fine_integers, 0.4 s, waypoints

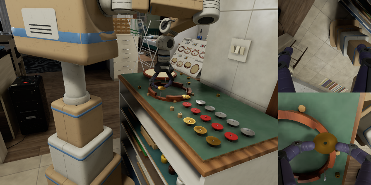R 261 -351 956, 0 0 -100, -74 67 0, 37, tips 0 -26 130, 0 27 130. L 293 340 1244, 0 0 -100, 0 -100 0, 126, tips 0 75 146, 0 -74 147. Base. Camera -533 -633 1290, 81 43 -40, 47 -88 3
26121,-35080,95599,-12684,28729,-51,3678,0,-2600,13023,0,2738,13046,29314,34046,124368,31414,14,-27,12610,0,7453,14603,0,-7405,14655,0,0,0

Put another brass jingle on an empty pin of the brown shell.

26121,-35080,94999,-12688,28731,-54,2215,0,-2232,12897,0,2272,12928,29295,34004,124366,31398,15,-25,12610,0,7453,14603,0,-7405,14655,0,40,3
